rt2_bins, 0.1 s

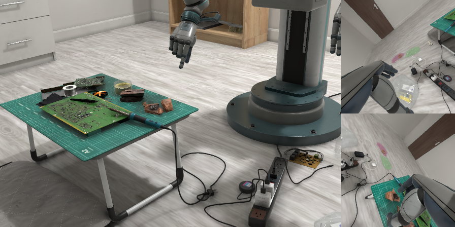R 596 -95 415, 11 -13 -99, 91 41 5, 34, tips 15 11 122, 15 84 123, 7 36 86, -9 31 79, -18 33 70. L 454 361 506, 0 0 -100, -98 -20 0, 93, tips 15 10 122, 21 -103 119, 4 -105 123, -13 -106 119, -28 -102 98. Camera 1581 750 821, -66 -62 -42, -67 74 -5

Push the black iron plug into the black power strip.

0 132 142 125 121 123 140 179 128 129 128 128 126 128 128 128 128 128 128 128 128 128 128 128 132 128 128 128 128 0 128 128 128 128 128 128 128 128 128 128 128 128 128 128 128
